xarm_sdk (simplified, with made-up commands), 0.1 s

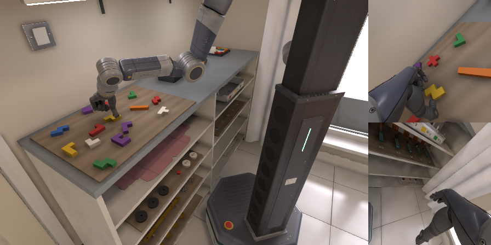R 220 -330 625, -1 0 -100, 100 1 -1, 96, tips 15 -12 123, 21 106 124, 4 106 125, -13 107 122, -28 104 102. L 129 652 905, 0 0 -100, -83 -55 0, 31, tips 15 -15 108, 16 -79 108, 6 -43 74, -10 -40 66, -21 -39 60. Base. Camera -620 503 1327, 81 -16 -56, -22 -98 -4
right.set_servo_cartesian([220.0, -330.4, 625.0, -179.7, 0.0, 90.4])
right.set_gripper_position(850)
right.move_thumb(15.0, -12.1, 123.1)
right.move_index(21.1, 105.7, 124.2)
right.move_middle(4.0, 106.3, 125.3)
right.move_ring(-12.5, 106.7, 121.6)
right.move_little(-28.1, 104.4, 102.2)
left.set_servo_cartesian([129.0, 652.1, 904.9, -179.8, 0.1, -56.5])
left.set_gripper_position(274)
left.move_thumb(15.5, -15.0, 107.8)
left.move_index(15.9, -78.6, 108.3)
left.move_middle(6.2, -43.2, 74.3)
left.move_ring(-10.0, -40.3, 65.8)
left.move_little(-20.9, -38.8, 59.7)
base.move(0.0, 0.0, 0.0)

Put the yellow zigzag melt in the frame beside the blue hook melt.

right.set_servo_cartesian([220.0, -330.5, 624.9, -179.7, 0.0, 90.4])
right.move_thumb(14.9, -12.0, 123.1)
left.set_servo_cartesian([129.1, 652.1, 902.1, -179.8, 0.1, -56.5])
left.move_thumb(14.9, -15.5, 107.0)
left.move_index(16.0, -78.6, 108.4)
left.move_middle(6.2, -43.2, 74.4)
left.move_ring(-10.1, -40.2, 65.7)
left.move_little(-21.0, -38.9, 59.1)
base.move(-0.3, 0.0, 0.0)
